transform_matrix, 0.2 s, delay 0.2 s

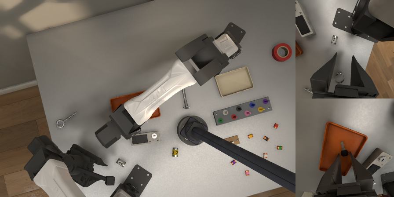R 185 42 25, 1 0 -100, -98 20 -1, 29. L 177 273 72, -35 -3 -94, -14 99 3, 44. Camera 147 49 989, 4 -6 -100, -83 -55 0
right matrix: -0.199 -0.980 0.011 0.185 -0.980 0.199 0.004 0.042 -0.006 -0.010 -1.000 0.025; gripper: 0.029
left matrix: -0.927 -0.143 -0.346 0.177 -0.143 0.989 -0.026 0.273 0.346 0.026 -0.938 0.072; gripper: 0.044

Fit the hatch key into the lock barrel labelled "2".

right matrix: -0.192 -0.981 0.005 0.185 -0.981 0.192 -0.013 0.042 0.012 -0.007 -1.000 0.016
